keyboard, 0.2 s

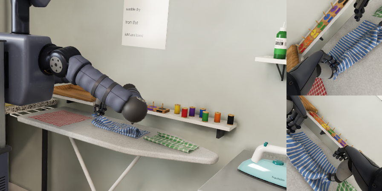R -13 440 1661, 8 96 25, 29 -27 92, 59, tips 15 10 124, 21 85 125, 4 84 125, -12 84 122, -28 86 110. L -206 455 1745, -14 98 -15, -66 -20 -72, 0, tips 19 -47 122, 23 -59 126, 4 -48 121, -13 -50 122, -28 -52 109. Base. Camera 1403, 1 19 98, 100 -7 0

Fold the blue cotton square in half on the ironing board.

R> a3 r3 s4 i5 l1
